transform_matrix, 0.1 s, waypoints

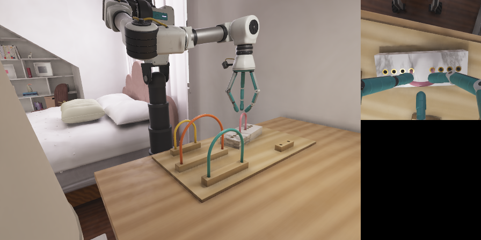R 510 45 955, 1 0 -100, 47 88 0, 25, tips 0 -19 200, 16 10 199, -16 10 200. Camera 906 -624 1135, -73 63 -28, 66 75 -4
matrix: -0.884 0.467 0.006 0.510 0.467 0.884 -0.001 0.045 -0.006 0.002 -1.000 0.955; gripper: 0.025; thumb: 0.000 -0.019 0.200; index: 0.016 0.010 0.199; middle: -0.016 0.010 0.200

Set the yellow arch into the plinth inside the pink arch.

matrix: -0.882 0.472 0.001 0.488 0.472 0.882 0.005 -0.015 0.001 0.005 -1.000 0.989; thumb: 0.000 -0.020 0.200; index: 0.017 0.010 0.199
